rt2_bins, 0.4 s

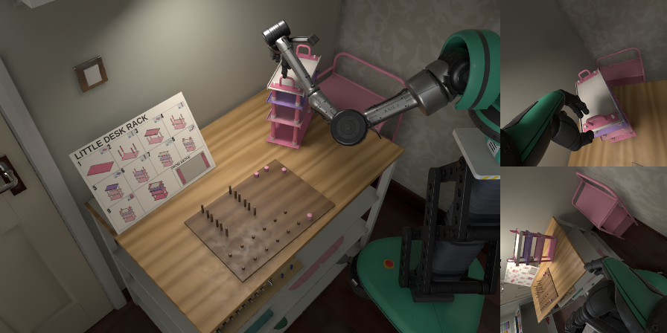R 306 -51 255, -49 86 -13, 64 26 -72, 96, tips 15 -12 123, 21 106 124, 4 106 125, -13 107 122, -28 104 102. L 307 615 352, 2 -4 -100, -98 19 -3, 31, tips 15 -24 125, 24 -70 125, 7 -70 125, -10 -40 65, -22 -39 60. Base. Camera -848 728 1152, 68 0 -74, 0 -100 -1

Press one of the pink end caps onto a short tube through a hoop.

0 128 128 128 128 128 128 0 128 128 128 128 128 128 128 128 128 128 128 128 128 128 128 92 148 88 129 133 181 172 128 128 128 128 128 128 128 128 128 128 128 128 128 128 128 128 128 128
